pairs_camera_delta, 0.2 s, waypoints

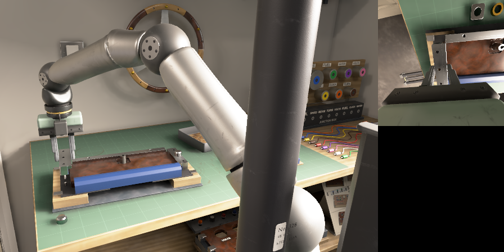R -352 83 895, -2 94 33, 93 -10 35, 30. Base. Camera 1333, 2 -95 -32

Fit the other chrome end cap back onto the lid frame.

position x=-1 y=+4 z=+0 rotation rx=+0.0 ry=-0.1 rz=+0.1 grip=-30 | base forward=+0 left=+0 turn_left=+0.0
